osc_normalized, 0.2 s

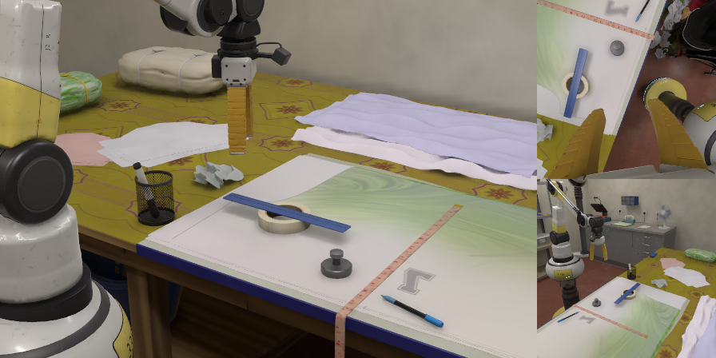R 387 303 259, 0 -1 -100, -25 -97 1, 79. Camera 213 -1217 813, 13 92 -38, 99 -15 -2

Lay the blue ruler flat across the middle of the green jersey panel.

[0.054, 0.281, -0.174, -0.006, 0.006, -0.160, -0.29]
